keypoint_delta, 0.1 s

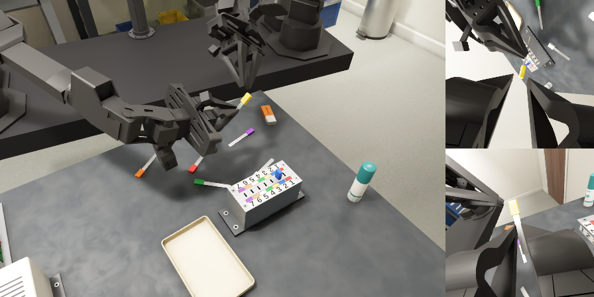R 15 401 464, 79 33 52, 52 11 -85, 7. L 41 360 503, 14 47 -87, 60 66 45, 20. Camera 534, 0 74 68, 100 1 0

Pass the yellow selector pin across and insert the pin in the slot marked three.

R500500500504501494497499506 L504509489499498498499497498
